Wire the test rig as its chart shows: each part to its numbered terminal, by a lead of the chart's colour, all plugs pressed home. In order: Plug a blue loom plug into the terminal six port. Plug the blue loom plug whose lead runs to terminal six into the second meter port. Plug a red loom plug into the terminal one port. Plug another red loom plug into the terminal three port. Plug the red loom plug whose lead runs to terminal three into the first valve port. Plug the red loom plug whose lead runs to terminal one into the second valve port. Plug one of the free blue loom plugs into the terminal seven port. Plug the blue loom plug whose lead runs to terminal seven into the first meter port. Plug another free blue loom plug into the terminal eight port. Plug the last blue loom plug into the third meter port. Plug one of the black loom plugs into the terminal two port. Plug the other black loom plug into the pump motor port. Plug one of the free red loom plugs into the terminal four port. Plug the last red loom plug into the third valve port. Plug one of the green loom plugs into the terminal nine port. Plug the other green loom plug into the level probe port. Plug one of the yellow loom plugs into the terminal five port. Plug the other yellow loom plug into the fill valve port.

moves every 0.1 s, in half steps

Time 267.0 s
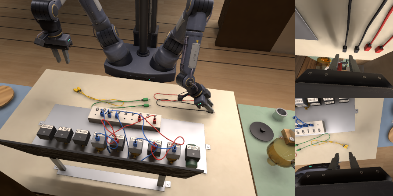C549 R408636421499600501401499514031e416571499 L587689400570571489516499599031e553579446

L501542504
L501526501
L501510501
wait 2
L500498503500500500469
hold
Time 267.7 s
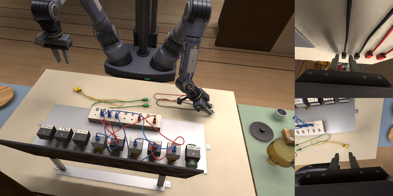C549 R408636421499600501401499514031e416571499 L587694400570571489516499599031e551582441

hold
hold
hold
hold
hold
hold
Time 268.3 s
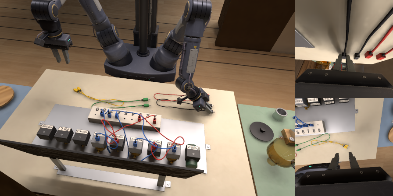C549 R408636421499600501401499514031e416571499 L587694400570571489516499599013e551582441

L497488503500496503500
L494474505500490508500
L487458509499480517500
L475448515501472524500
L460442521500460533500
